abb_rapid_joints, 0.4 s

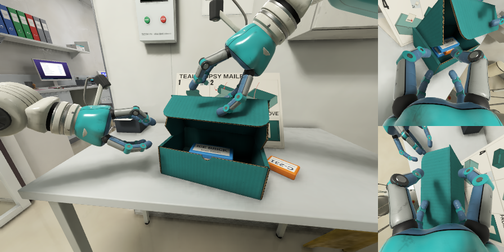R joints 70 41 -50 112 -105 69 -43, 462 -11 1018, 26 60 -76, 60 -71 -36, 85, tips 0 -49 123, 49 0 123, 0 49 123, -51 0 123. L joints 35 67 -51 125 -123 18 -16, 445 139 926, 49 -79 -37, -19 -51 84, 54, tips 0 34 123, 34 0 123, 0 -33 123, -33 0 123. Torso joints 418. Base. Head 6 21. Camera 169 9 1051, 93 9 -35, 10 -100 0
T_ROB_R: MoveAbsJ [70.3,41.1,-49.8,111.6,-105.2,68.5,-43.2], vmax, fine, tool0;
T_ROB_R: g_MoveTo 84.9;
T_ROB_R: Set_thumb [0.0,-49.1,123.1];
T_ROB_R: Set_index [49.1,0.0,122.9];
T_ROB_R: Set_middle [0.0,49.2,122.9];
T_ROB_R: Set_ring [-50.8,0.0,123.0];
T_ROB_L: MoveAbsJ [35.4,66.8,-51.3,124.9,-123.2,17.7,-15.8], vmax, fine, tool0;
T_ROB_L: g_MoveTo 53.6;
T_ROB_L: Set_thumb [0.0,33.8,122.6];
T_ROB_L: Set_index [33.6,0.0,123.0];
T_ROB_L: Set_middle [0.0,-33.2,123.2];
T_ROB_L: Set_ring [-33.3,0.0,123.0];
Set_torso [418.3];
Set_base [0.0,0.0,0.0];
Set_head [5.6,20.5];

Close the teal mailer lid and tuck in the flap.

T_ROB_R: MoveAbsJ [68.0,41.1,-53.6,117.5,-117.6,67.2,-39.8], vmax, fine, tool0;
T_ROB_R: g_MoveTo 85.0;
T_ROB_R: Set_thumb [0.0,-49.3,123.1];
T_ROB_R: Set_index [49.3,0.0,122.7];
T_ROB_R: Set_middle [0.0,49.2,123.0];
T_ROB_R: Set_ring [-50.4,0.0,122.8];
T_ROB_L: MoveAbsJ [49.4,77.8,-74.1,115.8,-112.1,-3.1,-20.1], vmax, fine, tool0;
T_ROB_L: g_MoveTo 53.4;
T_ROB_L: Set_index [33.5,0.0,123.1];
T_ROB_L: Set_ring [-34.0,0.0,123.0];
Set_base [-0.2,0.0,0.0];
